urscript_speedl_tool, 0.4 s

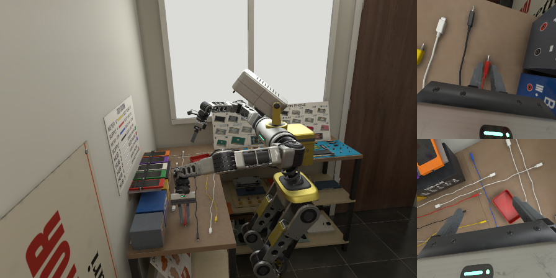R -123 534 1518, -43 90 3, 7 0 100, 110. L -147 721 942, 4 88 -48, -100 0 -8, 18. Base. Camera 740, -2 34 94, 100 6 0

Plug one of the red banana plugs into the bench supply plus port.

speedl(in_tool([0.000, 0.000, 0.000, 0.00, 0.00, 0.00]), a=5) # right
rq_move(0) # right
speedl(in_tool([-0.001, 0.000, 0.001, 0.00, 0.00, 0.00]), a=5) # left
rq_move(255) # left
set_base([0.000, 0.000, 0.000])
